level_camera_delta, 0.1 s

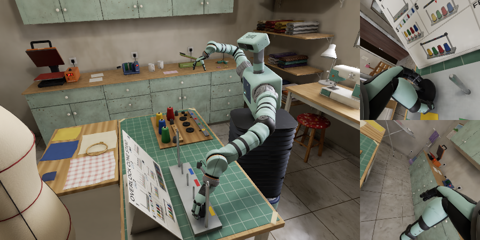R 140 466 1710, 0 100 1, -89 0 45, 81, tips 13 -10 103, 18 89 104, 3 90 105. L 53 699 541, 2 100 -1, 58 -1 81, 50, tips 13 -8 104, 20 -71 105, 5 -70 105. Base. Camera 1607, -2 48 88, 100 4 0

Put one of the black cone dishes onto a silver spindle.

R500500500500500500500 L500512501500500500485t501492500i500504500m500505499 B500500500
